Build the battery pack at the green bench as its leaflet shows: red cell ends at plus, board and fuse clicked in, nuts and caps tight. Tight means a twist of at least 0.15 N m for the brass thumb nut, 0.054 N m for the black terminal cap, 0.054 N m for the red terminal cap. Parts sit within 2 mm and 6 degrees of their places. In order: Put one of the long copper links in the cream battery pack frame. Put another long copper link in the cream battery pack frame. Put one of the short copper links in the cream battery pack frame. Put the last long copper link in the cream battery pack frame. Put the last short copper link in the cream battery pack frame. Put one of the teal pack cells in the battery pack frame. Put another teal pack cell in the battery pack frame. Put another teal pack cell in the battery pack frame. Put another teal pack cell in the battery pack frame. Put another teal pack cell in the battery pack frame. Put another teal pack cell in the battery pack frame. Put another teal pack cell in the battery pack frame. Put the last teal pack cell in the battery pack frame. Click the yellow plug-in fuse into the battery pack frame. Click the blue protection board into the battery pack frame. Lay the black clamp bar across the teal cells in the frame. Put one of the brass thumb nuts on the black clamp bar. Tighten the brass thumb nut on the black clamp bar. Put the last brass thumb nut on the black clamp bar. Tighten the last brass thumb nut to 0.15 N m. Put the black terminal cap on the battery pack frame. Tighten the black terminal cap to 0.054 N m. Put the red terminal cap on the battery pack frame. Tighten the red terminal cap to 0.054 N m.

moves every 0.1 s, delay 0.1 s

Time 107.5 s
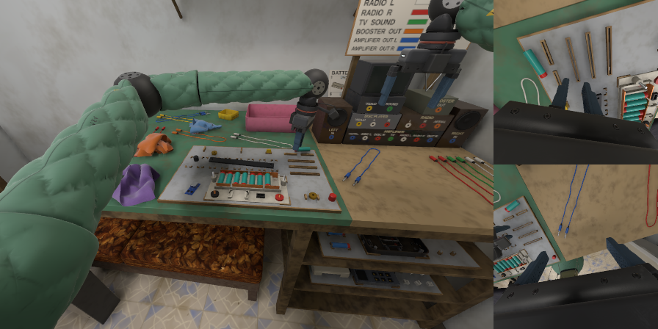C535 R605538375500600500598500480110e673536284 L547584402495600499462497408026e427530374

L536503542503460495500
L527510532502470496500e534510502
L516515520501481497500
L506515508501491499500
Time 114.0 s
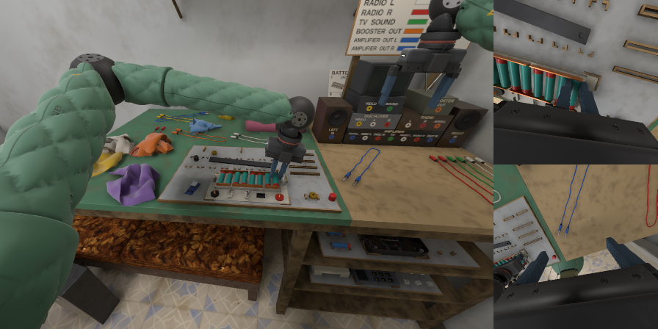C535 R606538375500600500598500480110e673537284 L520594367482598502598518492017e406520368

hold
L499498499500500500514
L499499499500500500504
L499498499
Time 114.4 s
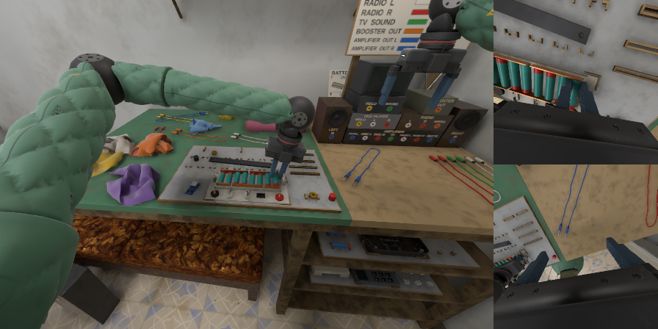C535 R606538375500600500598500480110e673537284 L520594367482598502598518492017e406520368

L499495499
L499491500500500500488
L499481500500501500500e503491498
L499473502500503500500
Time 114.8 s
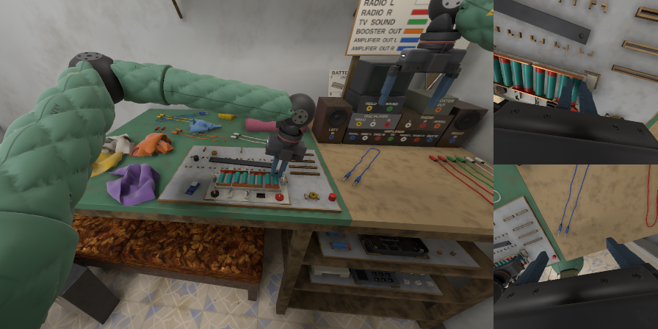C535 R605538375500600500598500480110e673536284 L520591367482598501598518491014e405517367

L499475516497517498500
L499483532494533497500
L498493543493542496500e494521505
L498497545494544495500e496522505
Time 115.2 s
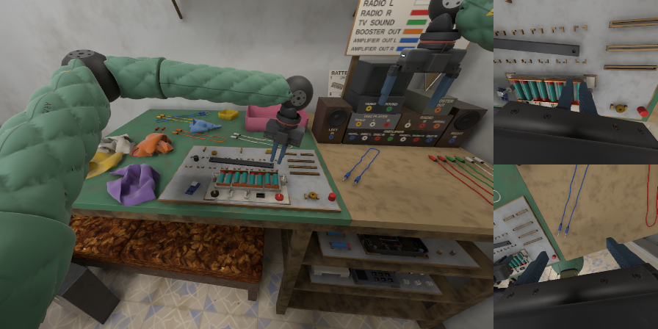C535 R605538375500600500598500480110e673537284 L520583379486599501587512452014e402520367

L498499543495544495500e497522505
L499499543496545495500e500521505
L499499544497546495500e502520505
L499499543498545495500e503520505
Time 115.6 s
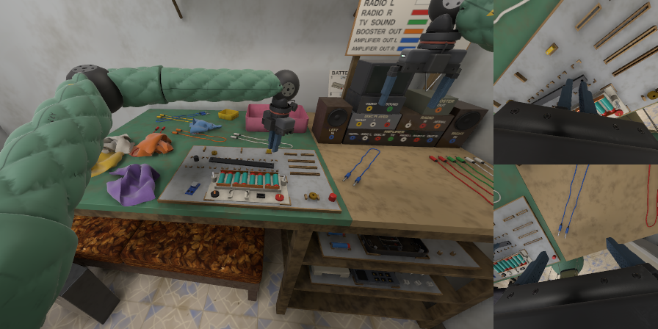C535 R606538375500600500598500480110e674537284 L520583398494600500540502408014e400527368

L498503538499540495500e506520506
L499508532500533496500e505518505
L499513520500522497500e506518505
L499514508
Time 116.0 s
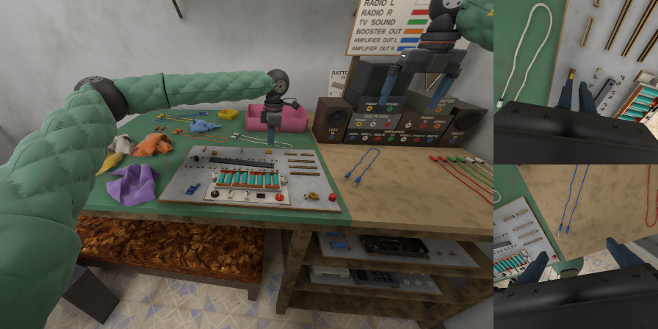C535 R606538375500600500598500480110e674536283 L520586411500600500496500400014e400532369

L499511500
L499505499501500500500
hold
L499499499
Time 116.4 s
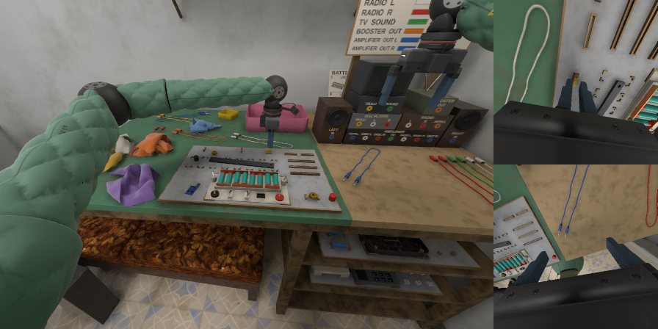C535 R606538375500600500598500480110e674537283 L520590412500600500492500400014e400535370

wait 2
L499500499
L499505499500499500500
L499510499
L499511499
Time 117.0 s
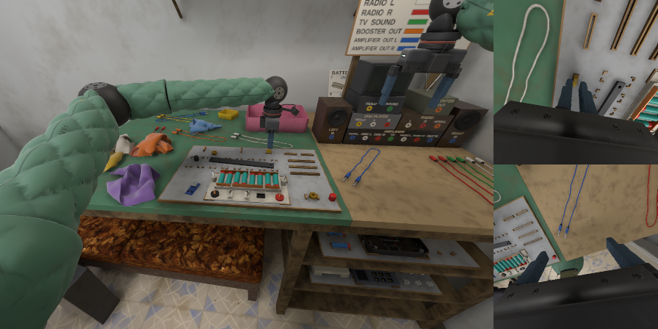C535 R606538375500600500598500480110e674537283 L520591412500600500492500400014e400536370

L499508499
L499503499
L499500499
L499499500500500500486
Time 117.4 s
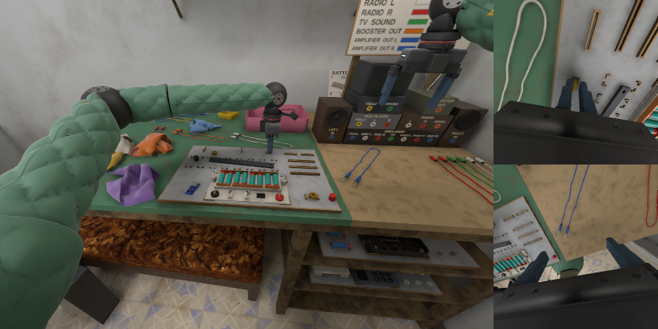C535 R606538375500600500598500480110e674537283 L520596412500600500492500400014e400538370

hold
hold
hold
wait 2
L499489499
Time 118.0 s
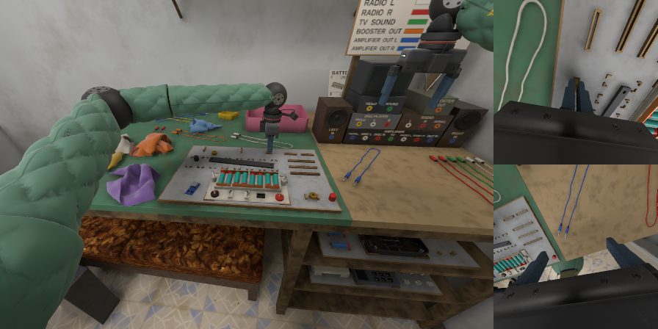C535 R606538375500600500598500480110e674537283 L520596412500600500492500400005e400538370

L499478498e504492500
L498464492e501485498
L496458482e499484497
L492468463e491488495
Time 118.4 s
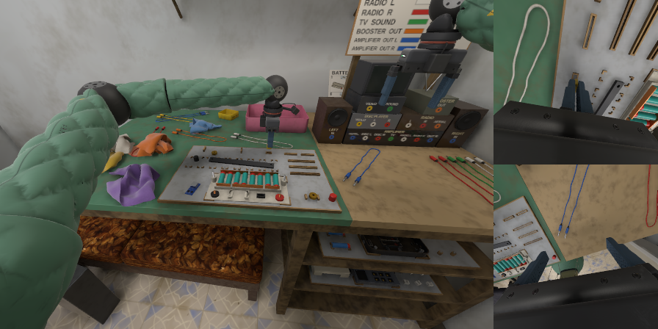C535 R606538375500600500598500480110e674537283 L520588411500600500492500400005e400534369

L488486444500500500500e481495493
L486495434e480499493
L486499434e481499493
L486500432e485500494
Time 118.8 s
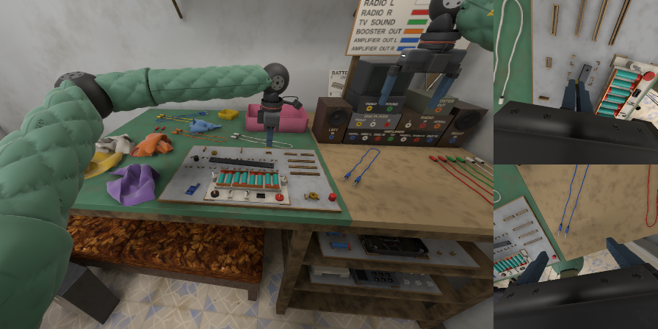C535 R606538375500600500598500480110e674537284 L516579391500600501493501400005e392529366

L486500432e485499494
L486499432e489499495
L487502435e492501497
L490514449e496507500
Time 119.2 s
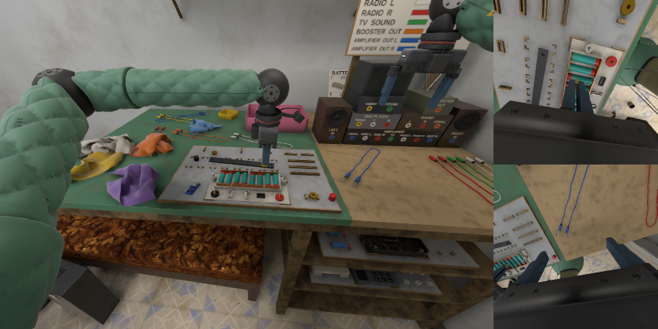C535 R606538375500600500598500480110e674537284 L510580359500600501493501400005e384526362

L493526468e499515503
L496528484e501517504
L498521495
L499511499
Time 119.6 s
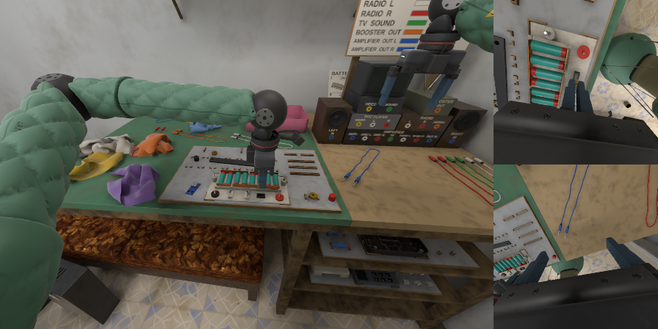C535 R606538375500600500598500480110e674537284 L508589348500600500493500400005e383531363

L499503499
hold
hold
hold
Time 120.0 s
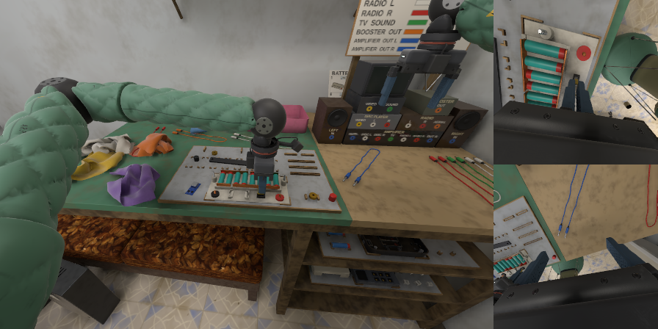C535 R606538375500600500598500480110e674537284 L508592348500600500493500400005e383531363

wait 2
L500500499
L500502499
L499504499
L499505499
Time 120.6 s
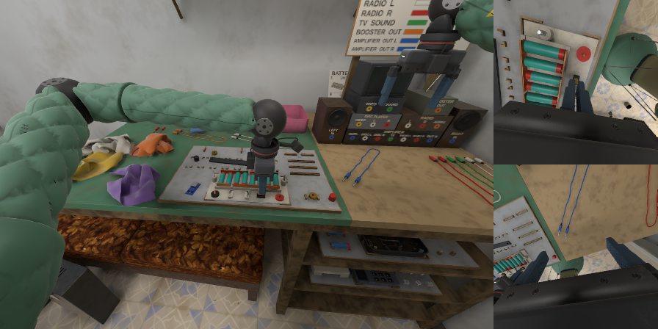C535 R606538375500600500598500480110e674537284 L508592348500600500493500400005e384532363

hold
hold
L499500499
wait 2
L499502499
L499504499
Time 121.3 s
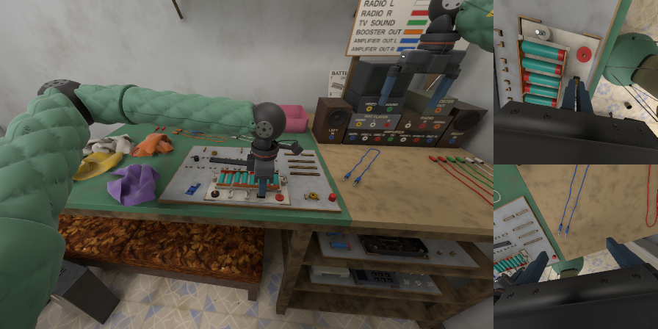C535 R606538375500600500598500480110e674537284 L508594348500600500493500400005e384533364

L499506499
L499506499
L499506499
hold
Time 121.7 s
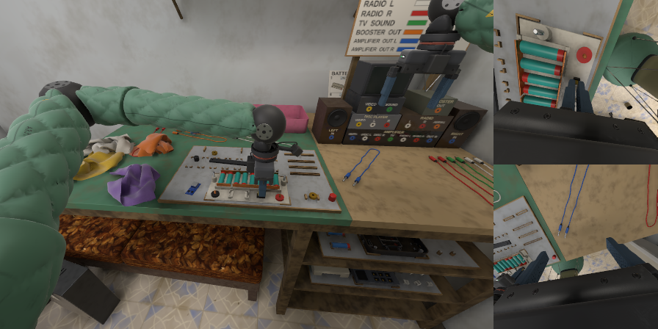C535 R606538375500600500598500480110e674537284 L508595348500600500492500400005e384534364

hold
L499500499
L499498499
L499497499
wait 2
L499498499
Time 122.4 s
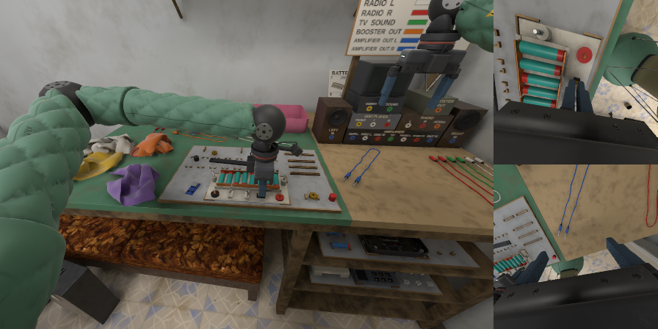C535 R606538375500600500598500480110e674537284 L508595348500600500493500400005e384534364

L499499499500501500514
L499499499500501500508
hold
hold
L499498499
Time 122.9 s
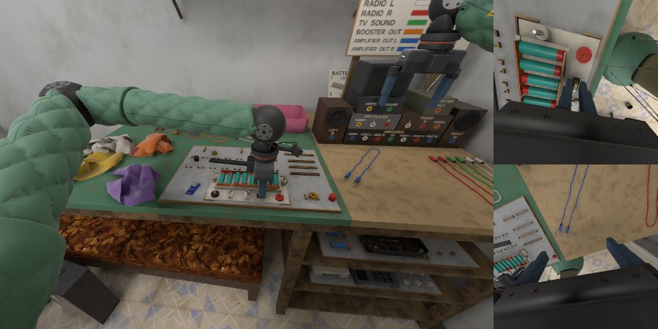C535 R606538375500600500598500480110e674537284 L508595348500600500492500400013e384534364

L499495499
L499490499500500500515
L498481500
L494474501e494488495
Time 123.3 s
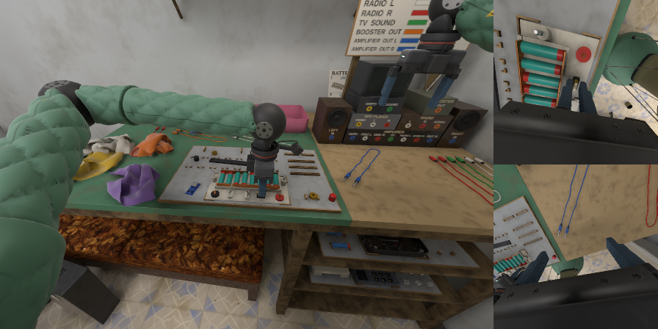C535 R606538375500600500598500480110e674537284 L508592348500600500492500400014e383532363

L477476504500502499500
L458483508500504500500
L445491512500506500500
L441497514500506500500e445514468
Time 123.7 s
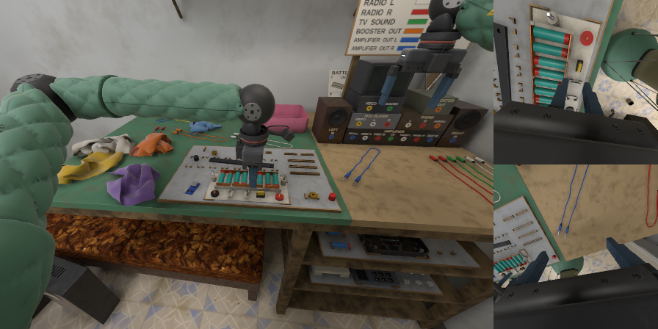C535 R606538375500600500598500480110e673536284 L496583351500600500488500401028e367531354

L439499514500506500500e444514463
L441499514500506500500e448514461
L440499514500507501500e450515459
L443501513500506501500e457517461
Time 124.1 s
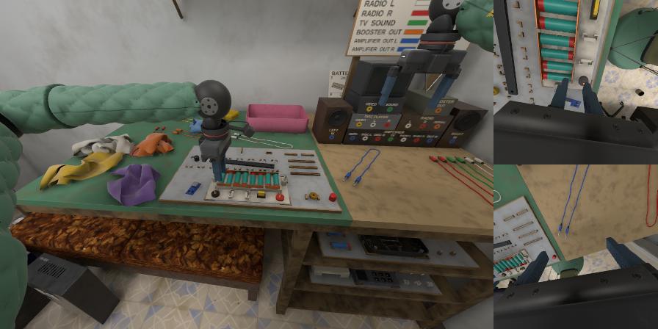C535 R606538375500600500598500480110e674537284 L471584357501600500478500402028e344536337

L455509510500504501500e467516469
L470519506500503500500
L487520503
L497516500
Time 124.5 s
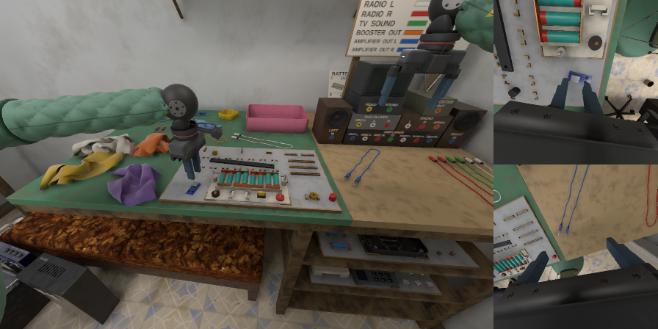C534 R606538375500600500598500480110e674537284 L455588361501600500473500404028e334541327

L501509499
hold
L500499499
hold
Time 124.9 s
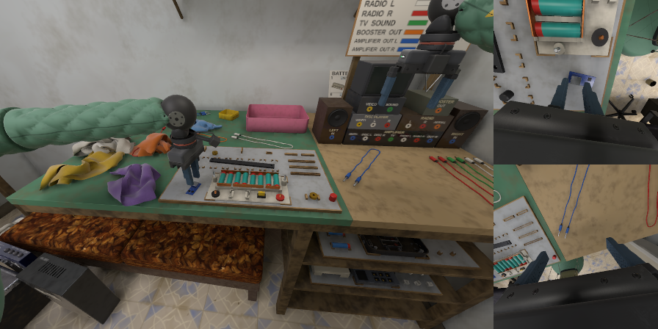C535 R606538375500600500598500480110e674537284 L454593361500600500472500404028e333544326

hold
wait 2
L501499499
L502499499
hold
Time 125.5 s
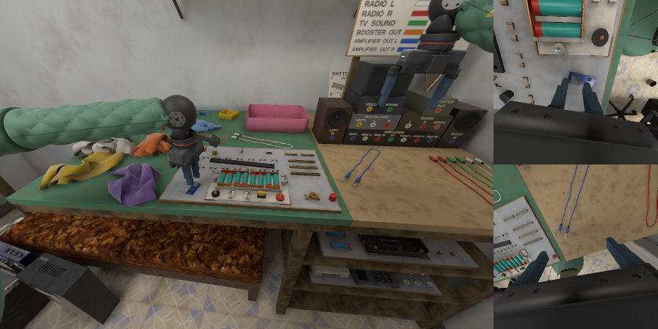C534 R606538375500600500598500480110e674537284 L455593361500600500473500404028e333544326

hold
hold
L501504498500501500500
L502509498
L502510499500501500500
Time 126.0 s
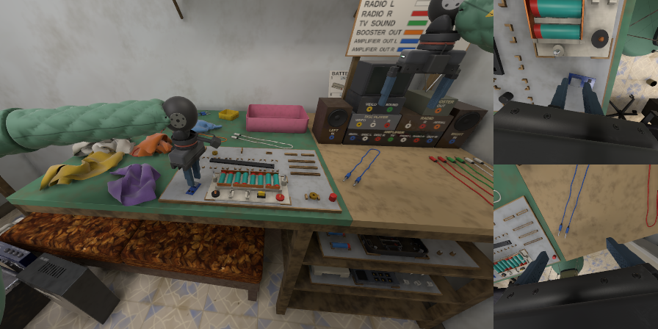C534 R606538375500600500598500480110e674537284 L455594361500600500472500404028e334544326

L501507499
hold
L499500499
L500499499501500500472
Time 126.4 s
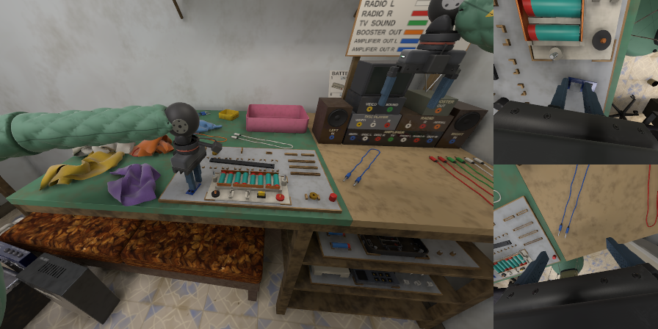C535 R606538375500600500598500480110e674537284 L455597361500600500471500404028e334545327

L500499499
hold
hold
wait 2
L500489499
